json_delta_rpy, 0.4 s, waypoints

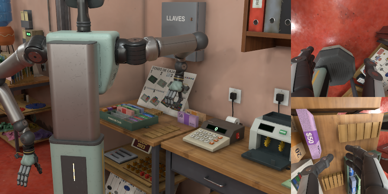R 473 -390 923, -19 15 -97, -74 63 24, 31, tips 0 -25 145, 23 24 146, 0 24 147, -23 23 147. L 133 370 574, 0 0 -100, 97 -25 0, 126, tips 0 76 145, 23 -74 147, 0 -74 147, -23 -74 147. Base. Camera -1519 -523 1518, 95 14 -26, 15 -99 0

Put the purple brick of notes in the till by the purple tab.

{"right": {"position": {"x": 14.7, "y": -88.5, "z": -22.5}, "rotation": {"roll": -2.5, "pitch": -3.5, "yaw": 1.4}, "thumb": {"thumb_x": 0.0, "thumb_y": -0.1, "thumb_z": -0.1}, "index": {"index_x": 0.0, "index_y": 0.1, "index_z": -0.1}, "middle": {"middle_x": 0.0, "middle_y": 0.1, "middle_z": -0.1}, "ring": {"ring_x": 0.0, "ring_y": 0.1, "ring_z": -0.1}}, "left": {"position": {"x": 1.0, "y": 0.5, "z": -0.6}}}
